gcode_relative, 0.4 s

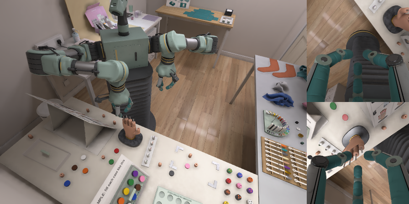R 469 -128 258, 1 -1 -100, -92 40 -1, 28, tips 0 -22 146, 19 11 146, -19 11 147. L 425 109 322, 0 0 -100, 55 -83 0, 23, tips 0 20 146, 17 -10 146, -17 -10 146. Base. Camera 956 -174 844, -62 27 -73, 35 94 6

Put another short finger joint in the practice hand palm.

T1 G91 G1 X67.1 Y-43.6 Z-7.4 A0.1 B0.1 C-13.3 S27.6
T2 G91 G1 X0.0 Y0.0 Z0.0 A0.0 B0.0 C0.0 S22.6
